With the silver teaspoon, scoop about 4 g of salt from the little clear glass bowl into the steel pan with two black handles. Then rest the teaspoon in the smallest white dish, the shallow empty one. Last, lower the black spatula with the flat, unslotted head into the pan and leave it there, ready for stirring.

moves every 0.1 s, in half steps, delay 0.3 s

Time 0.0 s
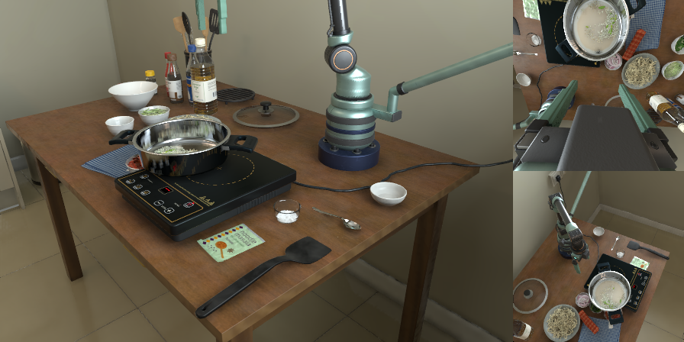C527 R471548537500600500434500575080

hold
R503506495500502500500
R508516484500508500500
R516530468500514500500
R525544454500520500500
R533558442500526500500
R537568431500532500500
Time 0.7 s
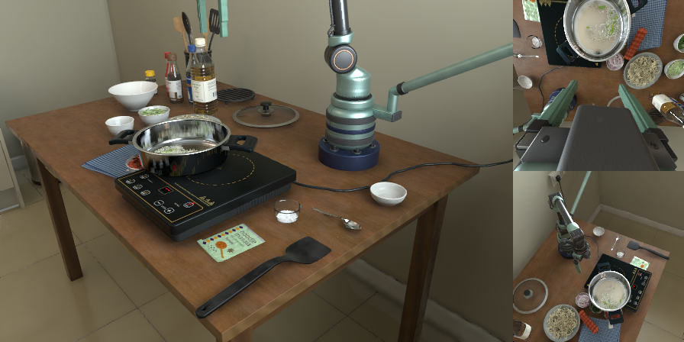C527 R473552533500600500439500579080

R541572426500532500500
R542574425500532500500
R542574425500530500500
R542574425500530500500
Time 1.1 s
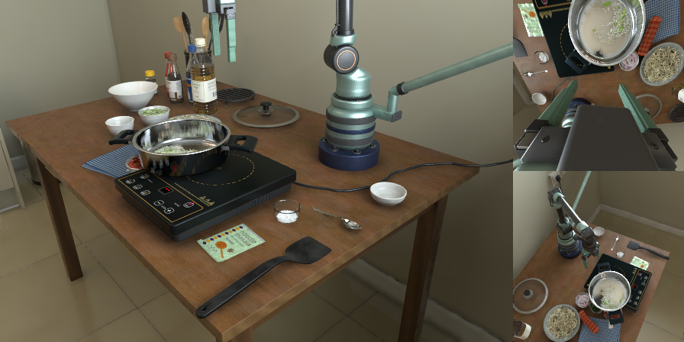C527 R481566519500600500458500591080

R542574425500530500500
R541572426500530500500
R539574425500530500500
R540576423500530500500
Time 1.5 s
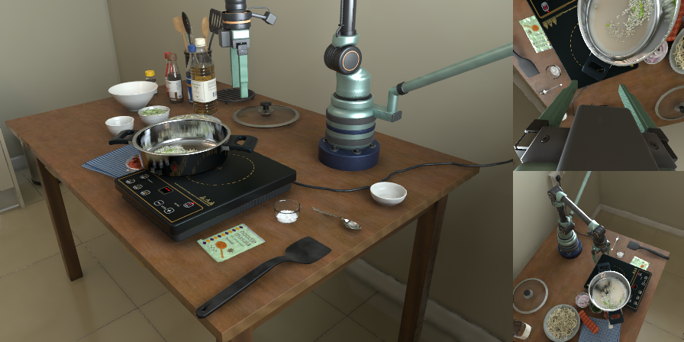C527 R491583502500600500480500598080

R540574423500530500500
R539572425500532500500
R540574423500532500500
R540574423499532502500
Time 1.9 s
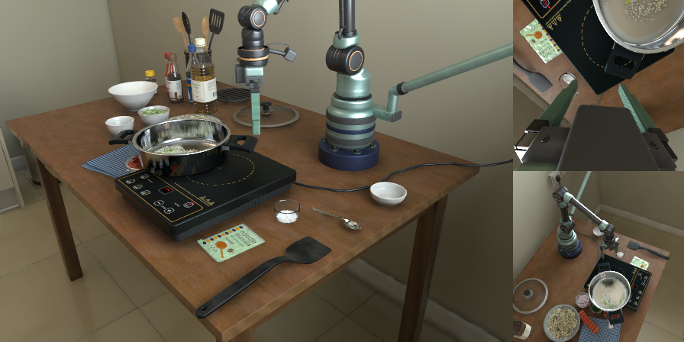C527 R500599486500600500502500600080

R537570429499532502500
R533562438499528502500
R524548451499522502500
R515532467499516502500
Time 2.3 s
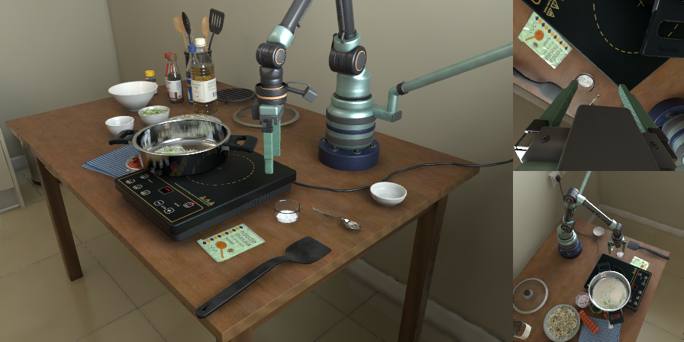C527 R509615470500600501527499596080

R508516481500508500500
hold
hold
hold
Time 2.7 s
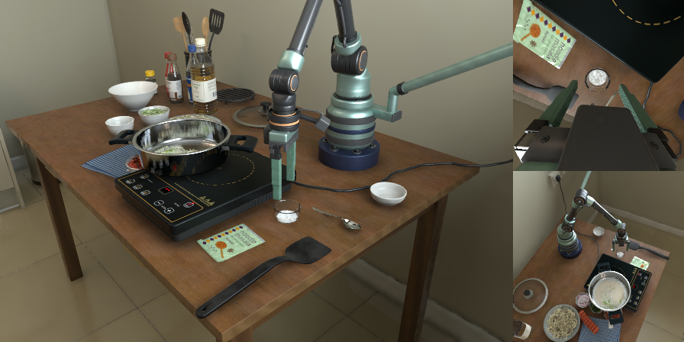C527 R513622463500600500538500592080

hold
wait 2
R503518499
R504538500
R504550500500498500500
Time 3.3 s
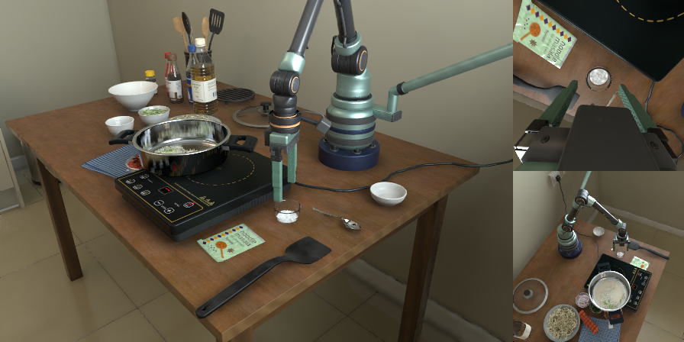C527 R513622462500600500538500592080

R503552499
R503548499
R502536501
R500520500
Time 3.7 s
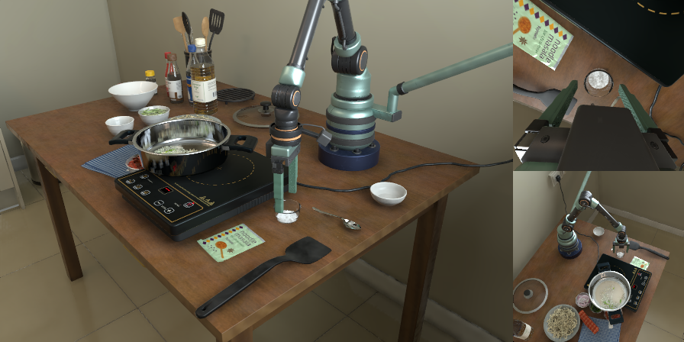C527 R514632462500600500537499593080

R500506500
hold
hold
R500500500500500500474
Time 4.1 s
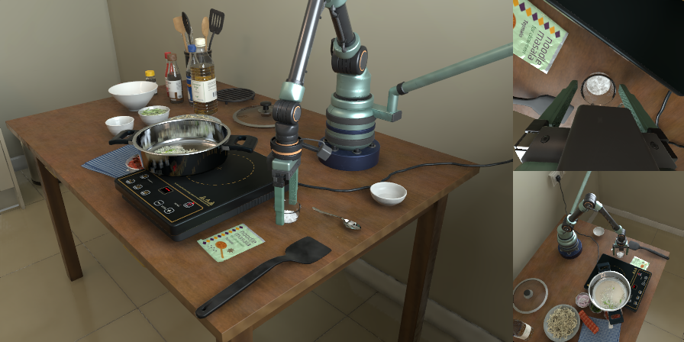C527 R514638462500600500537500593080

hold
hold
hold
hold
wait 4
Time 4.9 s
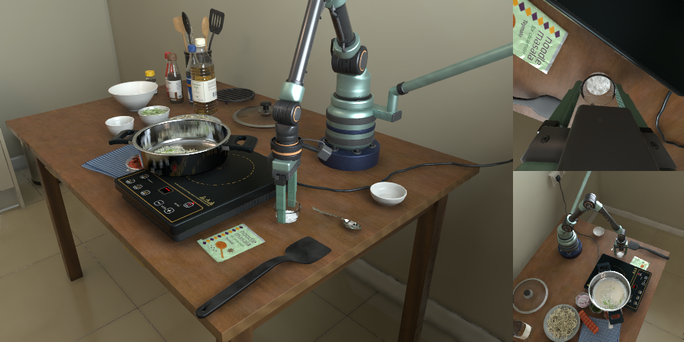C527 R514638462500600500537500593062

hold
R500482500500500500490
R499466497496500502500
R493464488483500511500
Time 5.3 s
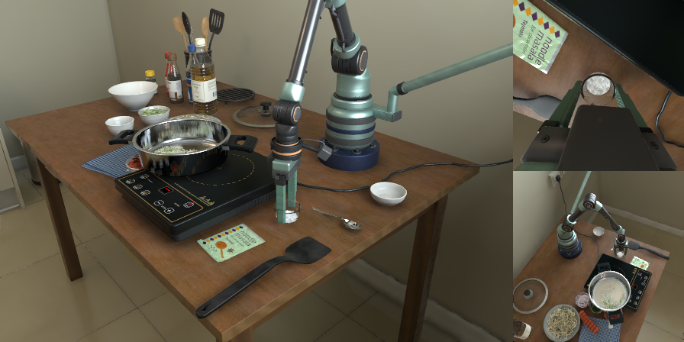C527 R514638462500600500537500593062

R486468477471500519500
R482474469462500525500
R481480464457500527500
R481482464455500528500
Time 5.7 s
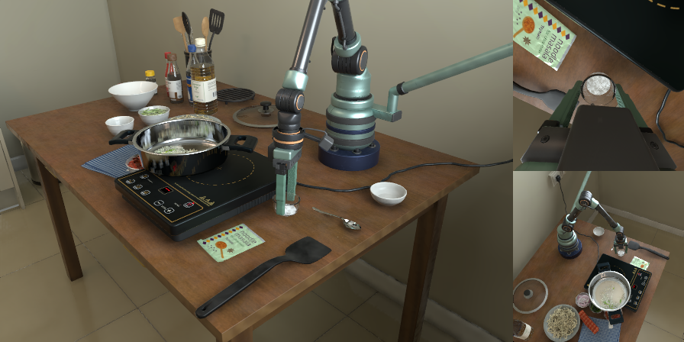C527 R513630460493599488537514592062

R480482465455498528500
R481482466455498528500
R483480467455500528500
R485476469455500528500
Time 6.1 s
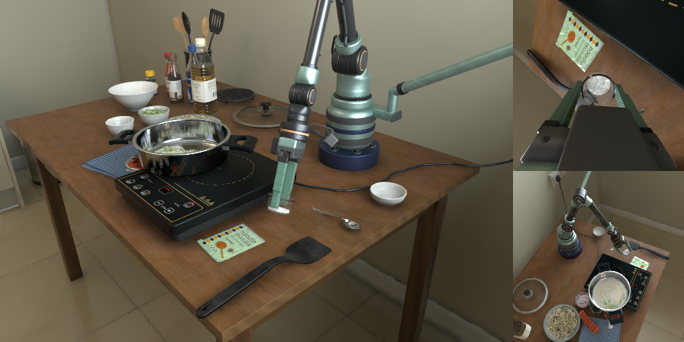C527 R509626452473586456530550581062

R487474472455500528500
R490468479453500529500
R493462486453500529500
R497458493455500528500
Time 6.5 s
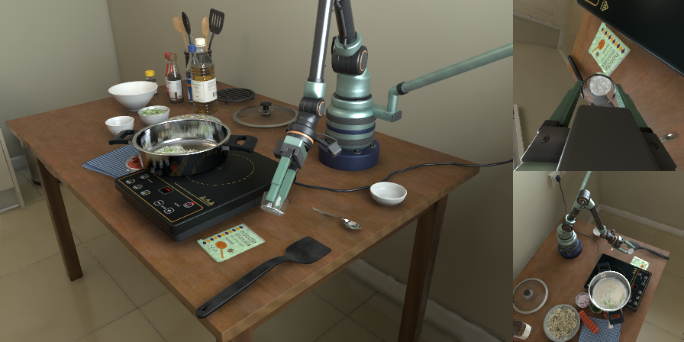C527 R505622446458560431516579559062

R501456498459500526500
R505462503467500522500
R506472506477500514500
R503484502488500507500
